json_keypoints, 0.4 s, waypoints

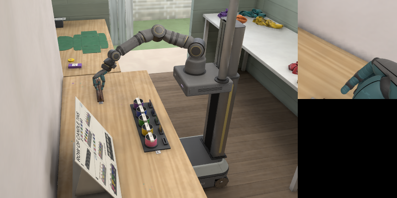R 687 87 76, 0 42 -91, 100 0 0, 6, tips 13 26 104, 13 53 105, 5 37 62. Base. Camera 745 1657 971, -19 -83 -53, -98 22 1
{"arm": {"points": [687.5, 36.1, 185.0, 673.9, 86.7, 76.3, 700.4, 86.6, 76.1], "thumb": [12.6, 25.6, 104.4], "index": [12.8, 52.6, 105.5], "middle": [5.5, 36.7, 62.2]}, "base": [0.0, 0.0, 0.000]}

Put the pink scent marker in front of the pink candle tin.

{"arm": {"points": [686.4, 36.4, 151.9, 673.5, 87.0, 43.0, 699.8, 86.8, 43.0], "thumb": [12.6, 24.5, 104.5], "index": [12.8, 53.6, 105.5], "middle": [5.4, 36.6, 62.0]}}
